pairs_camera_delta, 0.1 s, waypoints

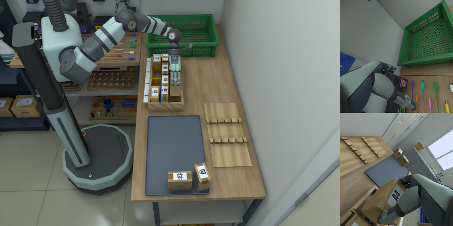R 37 -181 1329, 2 64 77, 0 77 -64, 81, tips 12 -11 103, 18 90 103, 4 89 106, -10 89 102. L -292 -644 1608, 1 64 77, -67 57 -47, 81, tips 13 10 103, 18 -89 104, 3 -89 105, -11 -90 102. Base. Camera 1098, 0 -64 -77

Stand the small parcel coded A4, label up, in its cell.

R: position x=+1 y=+28 z=+31 rotation rx=+0.3 ry=-0.6 rz=+1.2 grip=-8 thumb thumb_x=+1 thumb_y=+10 thumb_z=+2 index index_x=+0 index_y=-4 index_z=+1 middle middle_x=+0 middle_y=-3 middle_z=+0 ring ring_x=+0 ring_y=-3 ring_z=+0 | L: position x=+0 y=+0 z=+0 rotation rx=+0.1 ry=+0.4 rz=+0.7 | base forward=+0 left=+0 turn_left=+0.0
